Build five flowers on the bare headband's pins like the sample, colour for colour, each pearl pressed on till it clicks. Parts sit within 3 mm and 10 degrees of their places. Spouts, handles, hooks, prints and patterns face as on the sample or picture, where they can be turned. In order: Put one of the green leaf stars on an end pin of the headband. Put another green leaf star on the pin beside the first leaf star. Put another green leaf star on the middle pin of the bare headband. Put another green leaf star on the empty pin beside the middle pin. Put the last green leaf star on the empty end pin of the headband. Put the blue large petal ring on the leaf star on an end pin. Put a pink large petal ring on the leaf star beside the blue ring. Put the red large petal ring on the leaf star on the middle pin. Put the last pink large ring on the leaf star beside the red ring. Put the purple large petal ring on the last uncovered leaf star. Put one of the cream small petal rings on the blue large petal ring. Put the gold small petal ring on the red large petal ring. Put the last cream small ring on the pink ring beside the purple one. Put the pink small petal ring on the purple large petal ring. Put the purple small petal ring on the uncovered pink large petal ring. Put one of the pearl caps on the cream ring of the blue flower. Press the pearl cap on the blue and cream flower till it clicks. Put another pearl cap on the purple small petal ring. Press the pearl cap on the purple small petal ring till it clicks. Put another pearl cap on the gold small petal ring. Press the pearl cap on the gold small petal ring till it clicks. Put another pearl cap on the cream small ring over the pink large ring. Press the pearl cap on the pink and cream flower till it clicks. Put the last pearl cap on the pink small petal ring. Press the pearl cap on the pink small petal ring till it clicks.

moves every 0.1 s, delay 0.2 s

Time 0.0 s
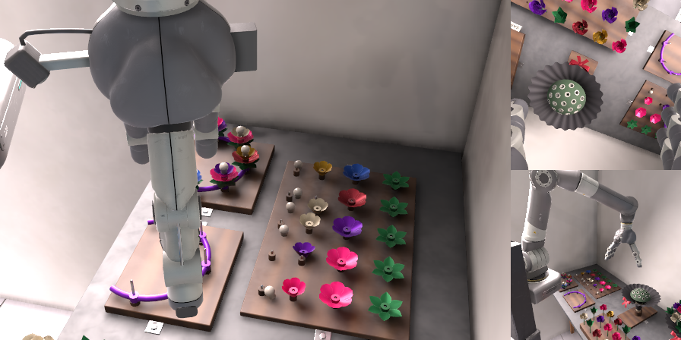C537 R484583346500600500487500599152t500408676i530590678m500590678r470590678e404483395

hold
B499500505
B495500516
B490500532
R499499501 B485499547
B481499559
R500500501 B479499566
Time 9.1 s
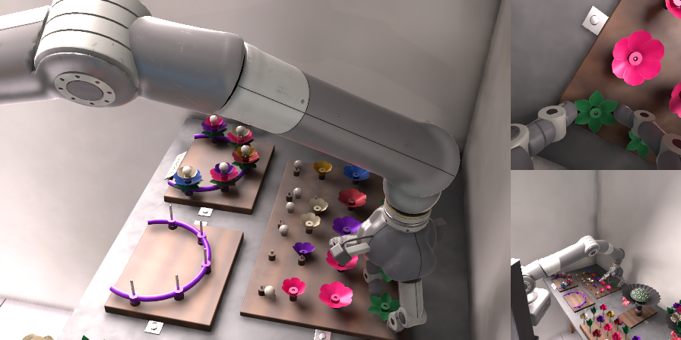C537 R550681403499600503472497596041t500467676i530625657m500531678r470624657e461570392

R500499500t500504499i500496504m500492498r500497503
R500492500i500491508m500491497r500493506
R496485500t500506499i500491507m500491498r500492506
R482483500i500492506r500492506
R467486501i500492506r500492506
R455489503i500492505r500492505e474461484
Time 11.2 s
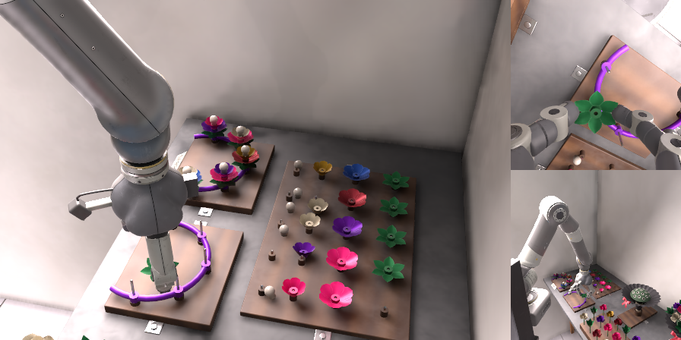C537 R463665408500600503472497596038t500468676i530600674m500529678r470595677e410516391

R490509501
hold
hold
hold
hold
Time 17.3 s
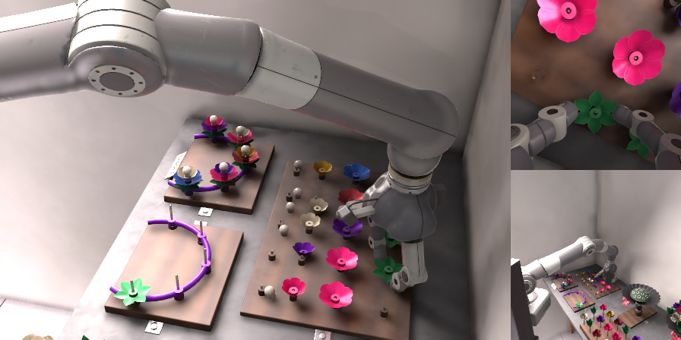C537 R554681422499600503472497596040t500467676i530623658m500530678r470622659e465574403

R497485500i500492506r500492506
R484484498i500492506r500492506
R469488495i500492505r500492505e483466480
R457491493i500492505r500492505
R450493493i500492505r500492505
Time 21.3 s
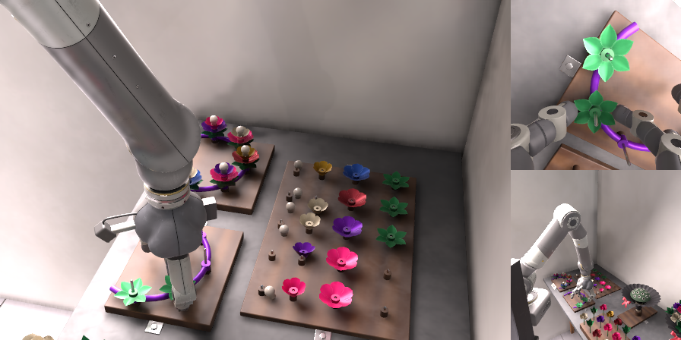C537 R471678411499600503472497596041t500466676i530594676m500530678r470595676e425525389

R500492500t500491500i500519490m500510500r500516492
R502484501500501500500i500520488m500508500r500517490
R512478505500504500500i500516489m500505500r500516489
R526476509500507500500i500513490r500514490
R539485513500511500500i500509493
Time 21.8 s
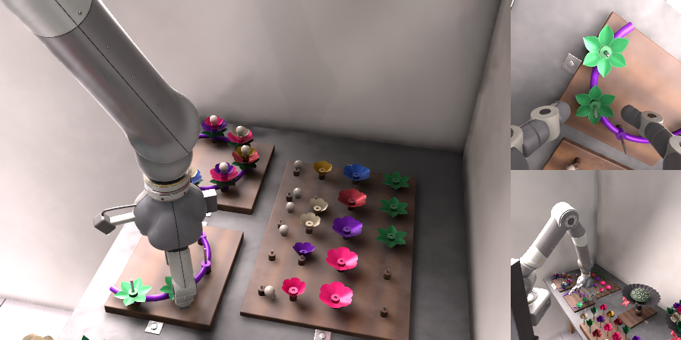C537 R472673412499600503473497596060t500457676i530613666m500541678r470611667e422523389

R548495517500516500500t500499500r500506495
R551501518500518501500i500502498e532520507
R552502518500518500500i500501499e532522508
R551503517500518499500i500501499
R551503518500518499500
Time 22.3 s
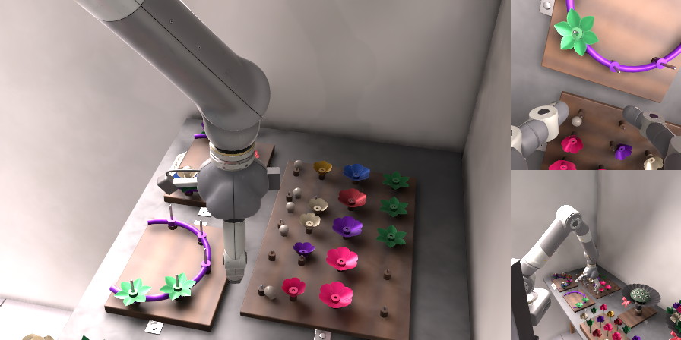C537 R496668419499600503500497600063t500456676i530623658m500542678r470624658e430527393

R551503519500518499500
R551503518499518499500
R551503517499518499500
R552503518500517499500
R552503518500517499500
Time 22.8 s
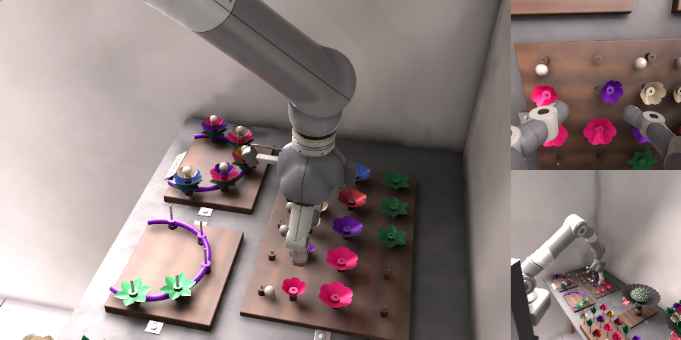C537 R524670429500600503534497594063t500456676i530624657m500542678r470624657e447540401

R551504517500518499500
R547508516500517498500
R543513515500515498500
R532517511500510499500
R519521506500506499500
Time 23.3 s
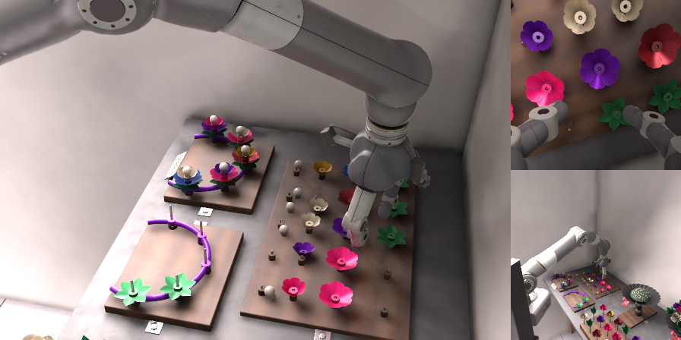C537 R554674439501600502565497576063t500456676i530624657m500542678r470624657e464566417

R508515501
hold
R500500500
hold
Rt500503500m500498500
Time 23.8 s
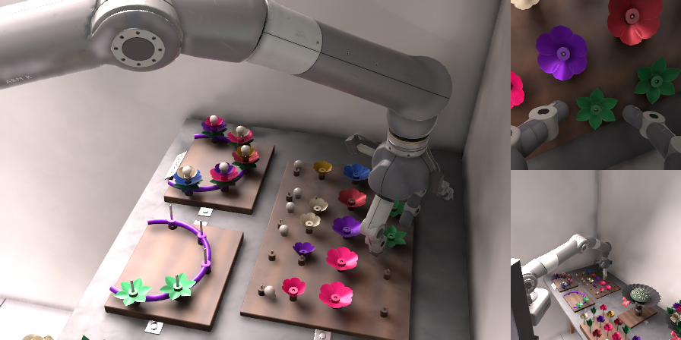C537 R559680440502600502569497572063t500456676i530624657m500542678r470624657e467575420

R500503500t500511500m500489500
R500506500t500512500m500488500
R500505500t500511500m500488500
Rt500504499i500499501m500496499r500499501
R500500500t500502500i500501500m500499500r500501500
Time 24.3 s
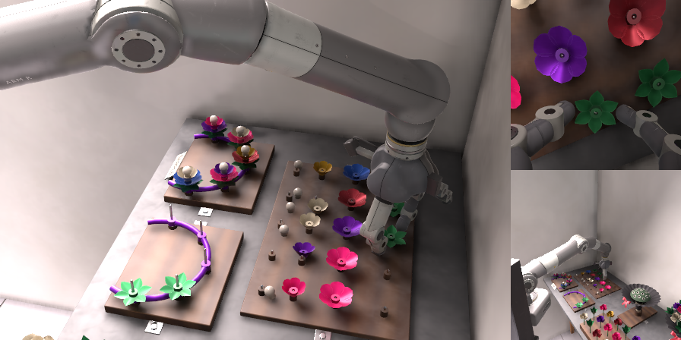C537 R559681441502600502569497572044t500465676i530624657m500532678r470624657e467576420

Rt500503499i500499501m500496499r500499501
Rt500505499i500495504m500491498r500495505
R500499500t500506499i500491508m500490498r500491508
R500493500i500492506r500491507
R499486499i500494505r500492506
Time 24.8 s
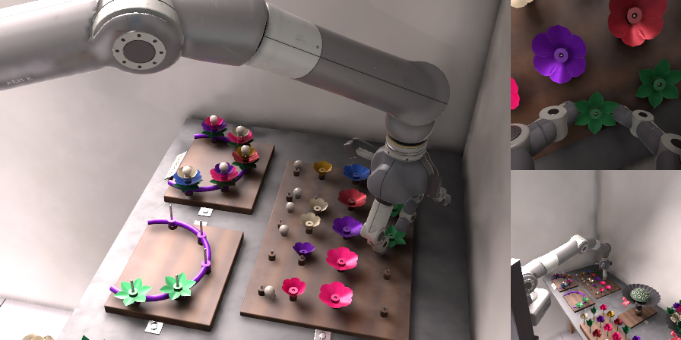C537 R559682441502600502569497572038t500468676i530619662m500529678r470621661e467576420

R488484497500503500500i500494504r500492505e493477490
R474486494500507500500i500493505r500492505
R464488492500511500500i500494504r500492505
R459492492500515501500r500492505
R457494491500518501500i500499500r500493504
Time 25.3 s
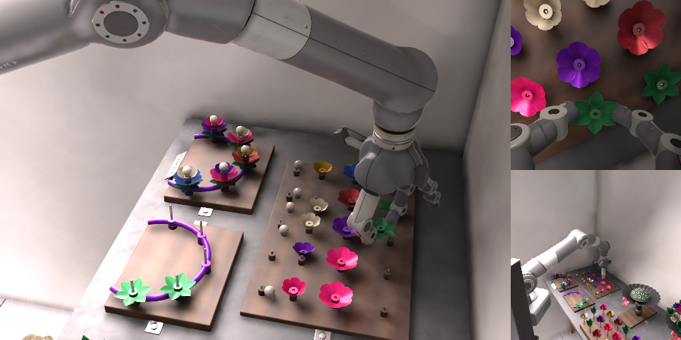C537 R551675439503600502574496567038t500468676i530608670m500529678r470608670e464566416

R457494491500518501500i500499500
R457494491500518501500i500498501
R457495491500517501500i500495503r500498501
R457495491500517501500
R458494491500518501500
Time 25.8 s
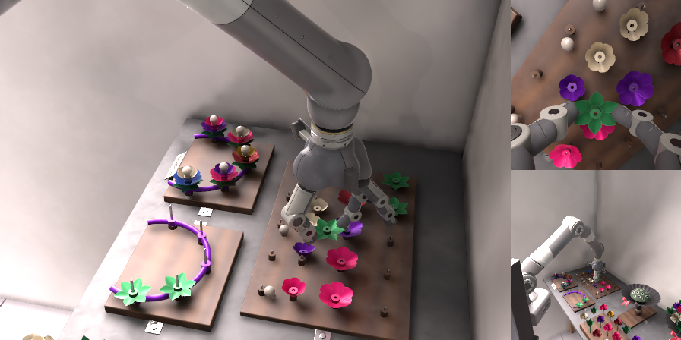C537 R528672434504600501592496539038t500468676i530604672m500529678r470600674e452544413

R458494491500518501500
R457494492500517501500
R458494491500517501500
R458494491500517501500
R458495491500517501500
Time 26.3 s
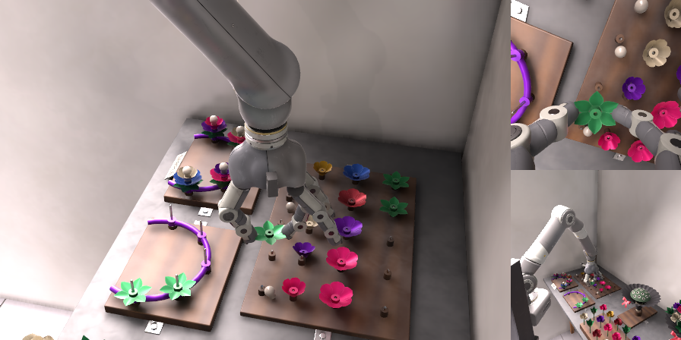C537 R504669430504600500600496506038t500468676i530600674m500529678r470599675e438528414

R459495491500517500500e474482501
R465499492500513500500
R474505494500507501500
R486506498
R496502500500501501500
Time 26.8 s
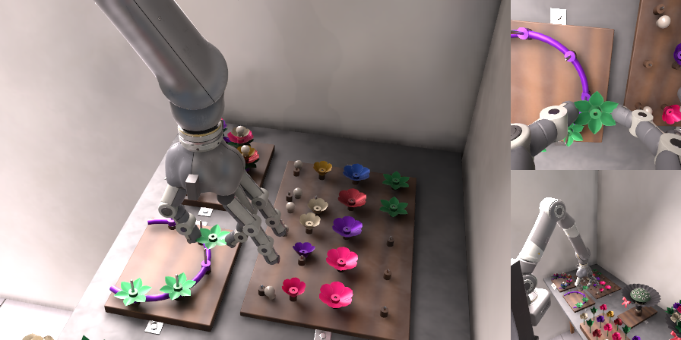C537 R483667425504600500597496478038t500468676i530600674m500529678r470599675e424518416

hold
hold
R501504500
R500508500
R500509500
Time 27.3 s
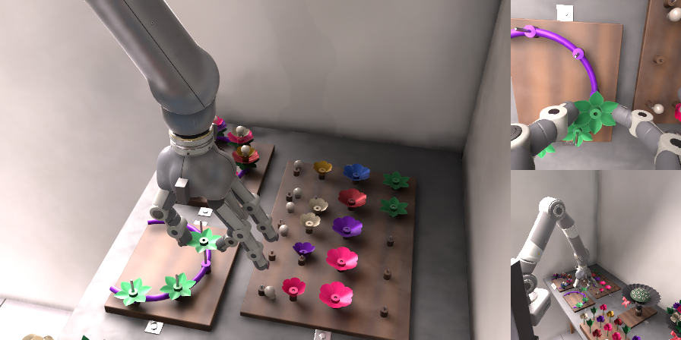C537 R481668425503600500597497476038t500468676i530600674m500529678r470599675e423517416

R500508500
R500509500
R500512500
R500514500
R500513500
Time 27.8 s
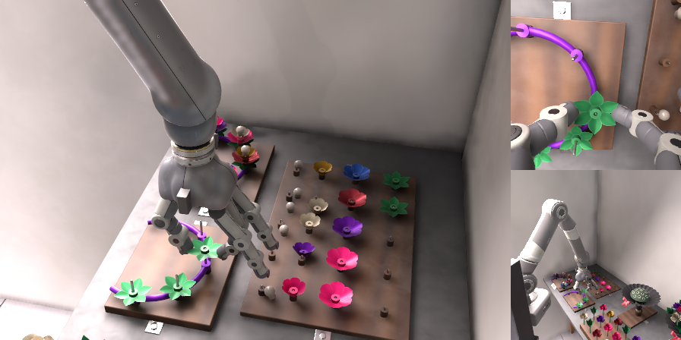C537 R481673425503600500597497476038t500468676i530600674m500529678r470599675e427520416

R500507500
R500502500
hold
hold
R500502500t500503499m500496499
R500503500t500501500m500499500
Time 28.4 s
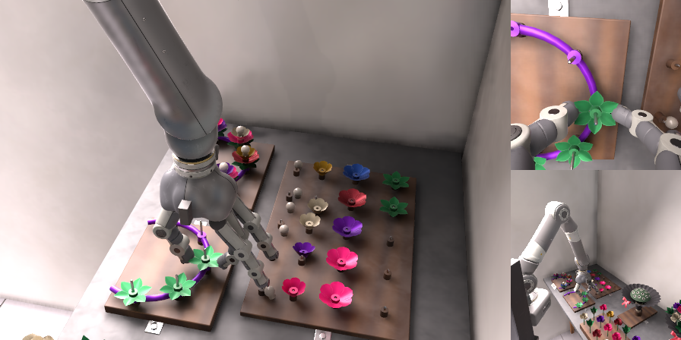C537 R481678425503600500597497476038t500468676i530600674m500529678r470599675e431523417

R500502500t500498500m500501500
Rt500497500m500503500
Rt500496500m500504500
R500499500t500492500i500507496m500508500r500507496
R500492500t500490500i500514491m500510500r500515491
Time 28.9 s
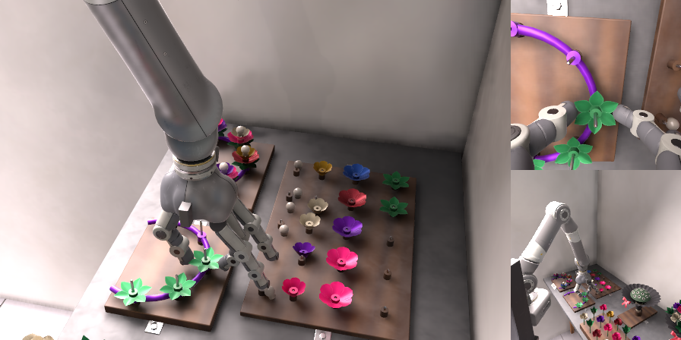C537 R481678425503600500597497476041t500466676i530600674m500531678r470599675e432523417

R502485501500499500500i500518488m500508500r500516490
R513482506499497500500i500515488r500514490
R527484512499493500500i500510492r500511491
R539490518499488499500i500506494r500509493
R545497519499484499500i500504497r500506495
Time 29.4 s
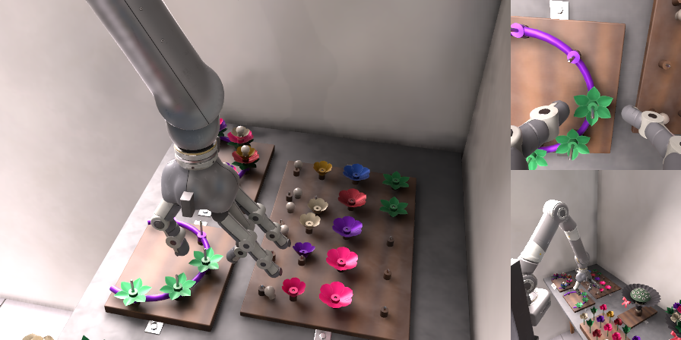C537 R483673426503600499597496478062t500456676i530617663m500541678r470615665e429521417

R547501521499482499500
R547501521498482499500i500501499e525522502
R547501521498482499500
R548501521499482498500i500501499
R548501521499482498500i500504496
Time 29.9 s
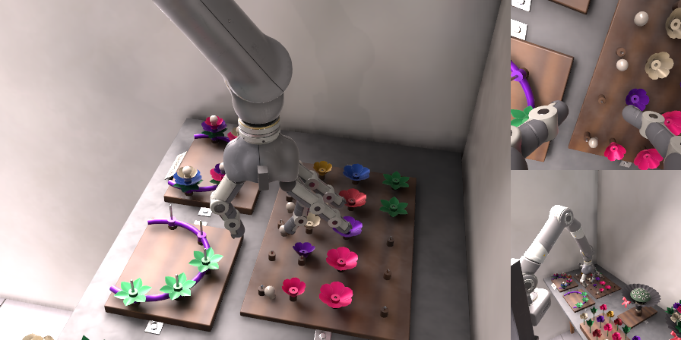C537 R507671436505600498600496508063t500456676i530624657m500542678r470624658e439529419

R547500521498482498500
R547501521498482499500
R547501521498482499500i500503498
R548501521498482498500
R547502520498483498500
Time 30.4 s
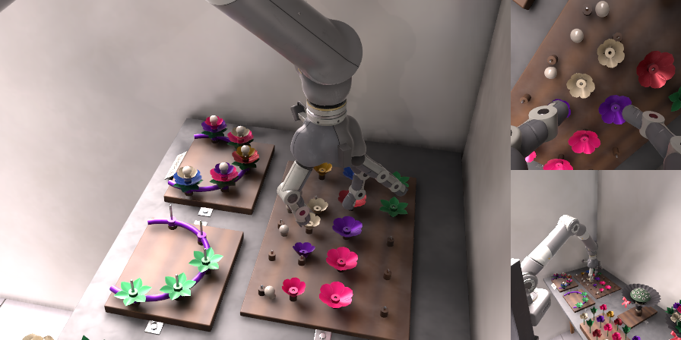C537 R534671447506600496591496541063t500456676i530622659m500542678r470624658e453545423

R542506519498484498500
R539510517499486498500
R530514513499489499500
R519519507499493499500
R510516503
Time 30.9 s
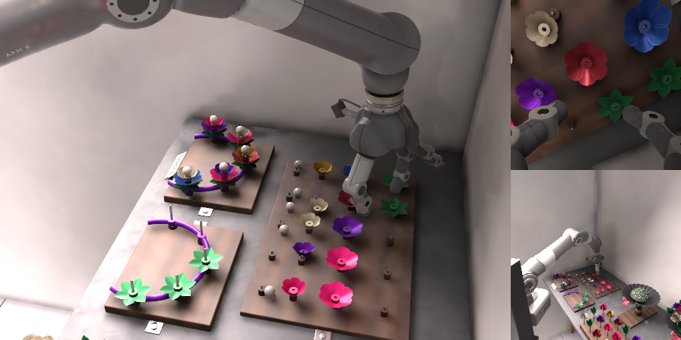C537 R558674458509600495574497568063t500455676i530624657m500542678r470624658e465569431

hold
hold
hold
R500501500t500501500m500499500
R500503500t500509500m500491500
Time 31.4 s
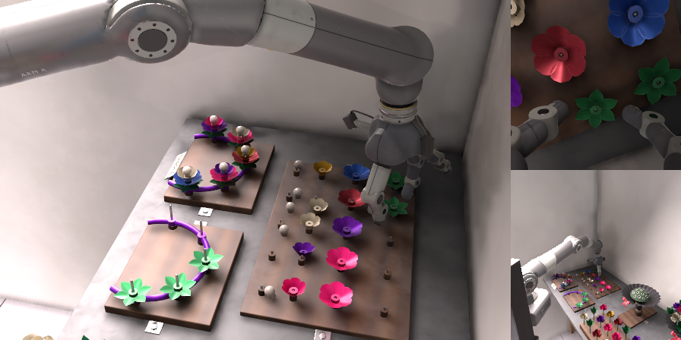C537 R563680460509599495569497572063t500455676i530625657m500542678r470624657e467580435

R500505500t500512500m500488500
R500504500t500512500m500488500
Rt500503499i500499501m500496499
R500500500t500506499i500494505m500492498r500496503
Rt500502500i500500501m500497500r500500499
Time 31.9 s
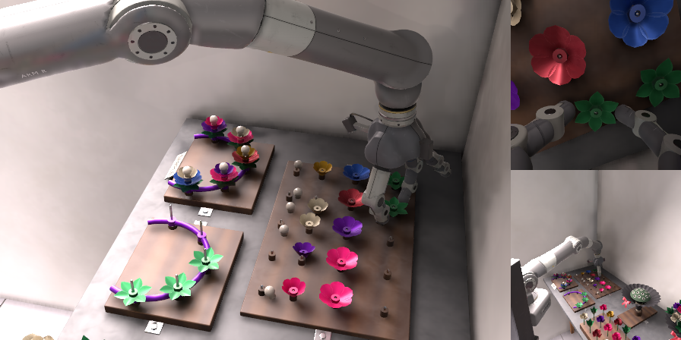C537 R563681460510599495569497572043t500465676i530625657m500531678r470624657e467581435

Rt500505499i500498502m500494499r500498502
R500499500t500506499i500492506m500491498r500493505
R500492500i500492506r500492506
R497484499t500506499i500492506m500491498r500492506
R485480496i500492505r500492505
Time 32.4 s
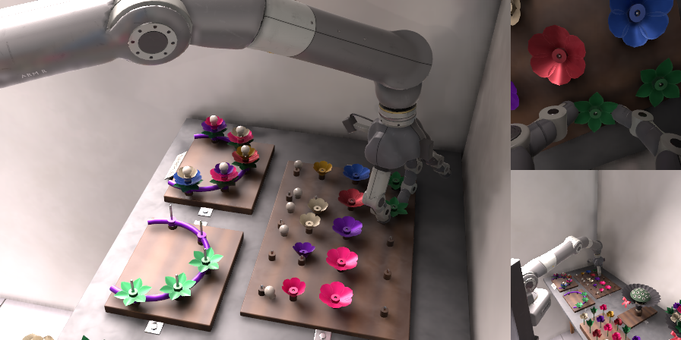C537 R563681460510599495569497572038t500467676i530620661m500529678r470621660e467581435

R472481494i500492505r500492505
R462486492i500492505r500492505e484451480
R456492490501500501500i500492505r500492505e482454479
R452496488i500492505r500492504
R448497488i500491504r500492504
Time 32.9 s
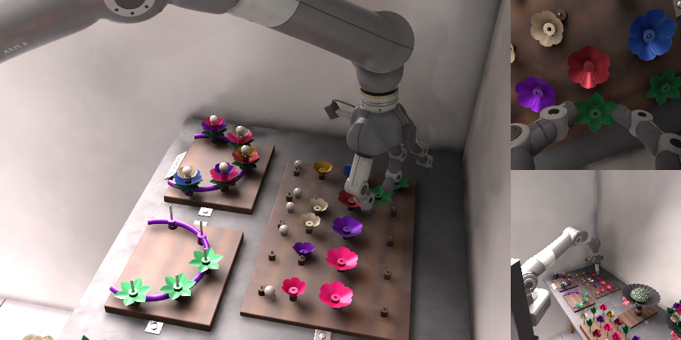C537 R553673457510599495569496572038t500468676i530607670m500529678r470607669e462562429

R446497489500500502500i500493503r500493504
R446497488
R446497487501500502500
R445497487501500502500
R446497488
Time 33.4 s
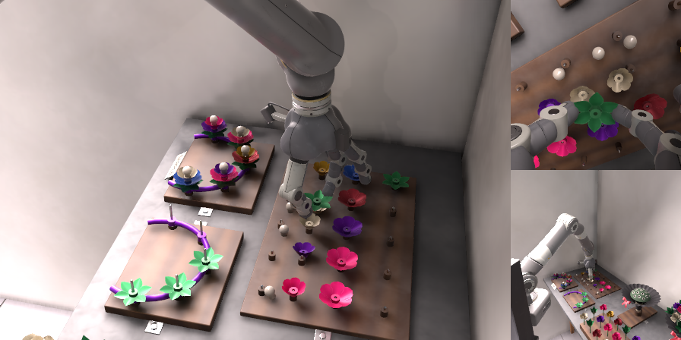C537 R525671451510599496569496572038t500468676i530596675m500529678r470596675e449539422

R446497488500500502500
R447497488
R448497488501500502500e474480492
R454497489e477484492
R465498491
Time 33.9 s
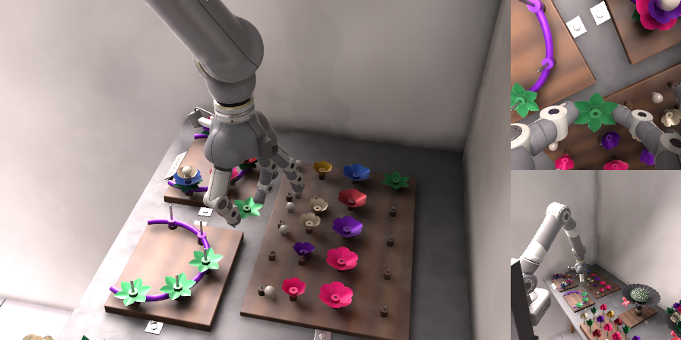C537 R495669445509600498569496572038t500468676i530595676m500529678r470595676e433524419

R478499496
R491500499
hold
hold
R500500500500500501500
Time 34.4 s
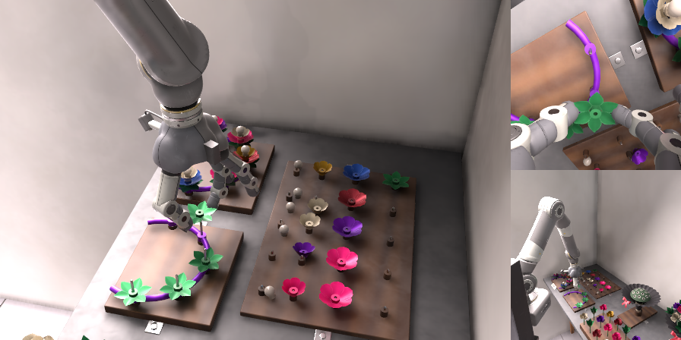C537 R478668442508600498569496572038t500468676i530595676m500529678r470595676e423517417

hold
R500504500
R500507500
R500507500
R500507500
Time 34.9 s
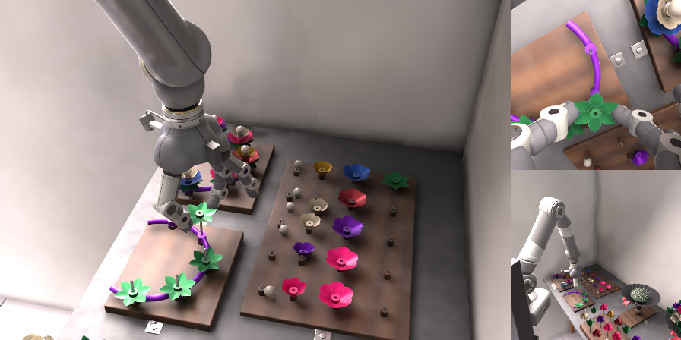C537 R478669442507600498569496572038t500468676i530595676m500529678r470595676e424518417

R500509500
R500513500
R500514500
R500512500
R500507500
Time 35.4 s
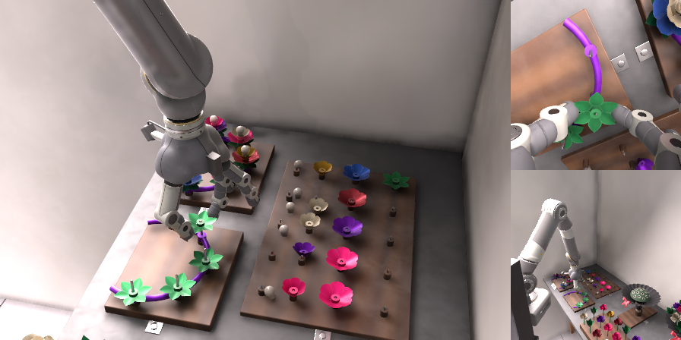C537 R478674441506600498569497572038t500468676i530595676m500529678r470595676e428521418

R500503500
hold
hold
R500501500t500504499m500493498r500499500
R500503500t500501500m500498500r500499500
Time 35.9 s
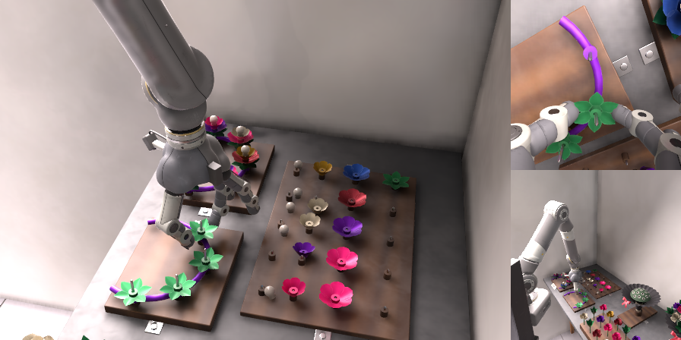C537 R478678442507600498569497572037t500468676i530595676m500529678r470595676e431523419

Rt500499500m500501500r500501500
Rt500498500m500502500r500501500
Rt500497500m500503500
R500499500t500495500m500504500
R500492500t500489500i500514493m500511500r500514492
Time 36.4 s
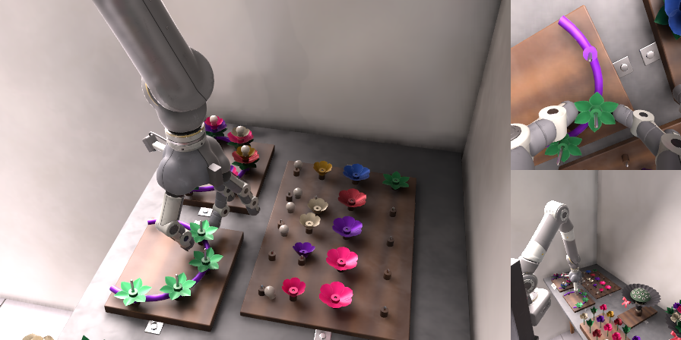C537 R478678442507600498569497572041t500466676i530595676m500531678r470596676e432523420

R503484501i500517491r500520488
R515482506500497500500i500516490r500522486
R529485512500493499500t500497500i500516489r500515489
R541493518500488499500i500513490r500509492
R548499520500484499500r500505495
